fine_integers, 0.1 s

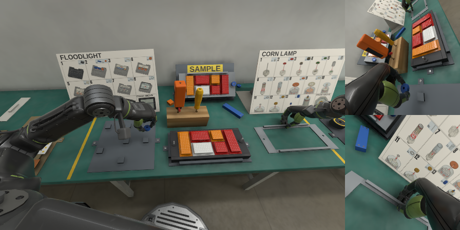R 586 -432 12, -10 -2 -100, 96 28 -10, 2, tips 15 39 124, 23 56 125, 6 56 125, -10 40 64, -21 40 57. L 381 180 91, 9 10 -99, -71 71 1, 9, tips 16 -31 124, 16 -64 125, 6 -45 63, -10 -43 56, -22 -41 51. Base. Head 12 48. Camera 98 16 509, 65 14 -74, 21 -98 0
58644,-43215,1176,-18482,-24555,1155,209,1496,3868,12441,2333,5584,12493,583,5571,12494,-983,3992,6378,-2119,3953,5727,38132,17955,9073,-11516,27937,872,852,1618,-3071,12408,1617,-6380,12507,646,-4466,6260,-1007,-4340,5586,-2174,-4133,5109,0,0,0,2104,8388

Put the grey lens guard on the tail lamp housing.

58608,-43268,1870,-18363,-24396,1449,0,1805,6149,11484,2164,4606,12109,529,4568,12023,-983,3993,6075,-2051,3948,5621,38139,17898,9084,-11515,27937,871,0,1818,-5106,11710,1905,-4283,11710,644,-4472,6258,-1020,-4369,5559,-2104,-4047,5192,5,-1,0,2110,8386
